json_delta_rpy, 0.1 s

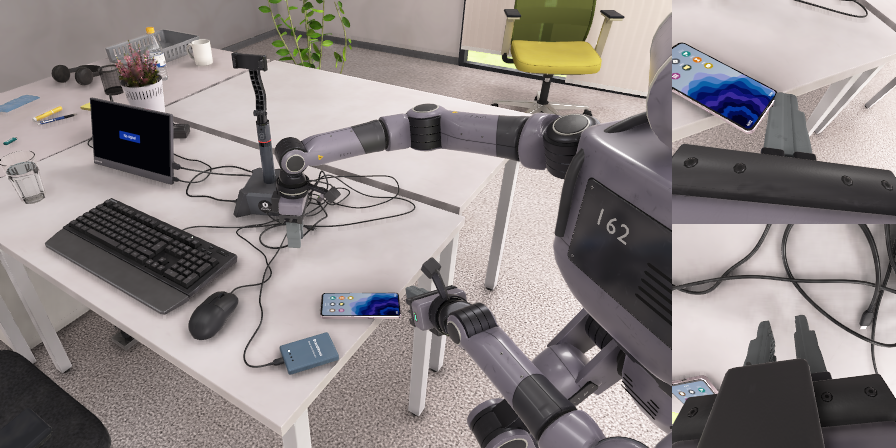R 491 -541 44, 4 -2 -100, -42 -91 0, 24. L 327 -277 46, 3 -90 -44, -100 -3 0, 0. Camera 692 398 752, -25 -78 -58, -95 33 -3

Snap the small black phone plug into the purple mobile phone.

{"right": {"position": {"x": -8.5, "y": -19.3, "z": -1.2}, "rotation": {"roll": 0.4, "pitch": 0.8, "yaw": -1.9}}}
